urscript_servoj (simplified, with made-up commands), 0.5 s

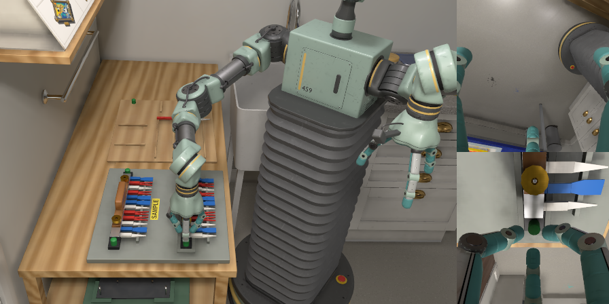R joints 73 13 -80 56 -139 103 91, 620 -104 881, 0 0 -100, -16 99 0, 26, tips 0 -21 147, 19 10 146, -18 11 146. L joints 131 46 -114 75 -113 131 -111, 511 368 1259, 0 0 -100, 0 -100 0, 142, tips 0 82 147, 71 -41 147, -71 -41 147. Torso joints 422. Base. Camera 1352 494 1818, -69 -45 -57, -59 81 7
right: servoj([1.2826, 0.2253, -1.3981, 0.9743, -2.4324, 1.8047, 1.5808])
right: rq_move(209)
right: set_thumb([0.000, -0.021, 0.147])
right: set_index([0.019, 0.010, 0.146])
right: set_middle([-0.018, 0.011, 0.146])
left: servoj([2.2942, 0.8011, -1.9901, 1.3089, -1.9638, 2.2847, -1.9444])
left: rq_move(0)
left: set_thumb([0.000, 0.082, 0.147])
left: set_index([0.071, -0.041, 0.147])
left: set_middle([-0.071, -0.041, 0.147])
set_torso([0.422])
set_base([0.000, 0.000, 0.0000])

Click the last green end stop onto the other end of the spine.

right: servoj([1.3618, 0.2751, -1.4116, 1.0804, -2.4105, 1.8953, 1.5825])
right: rq_move(206)
right: set_thumb([0.000, -0.022, 0.147])
right: set_index([0.019, 0.011, 0.146])
left: servoj([2.2945, 0.8013, -1.9899, 1.3097, -1.9638, 2.2847, -1.9438])
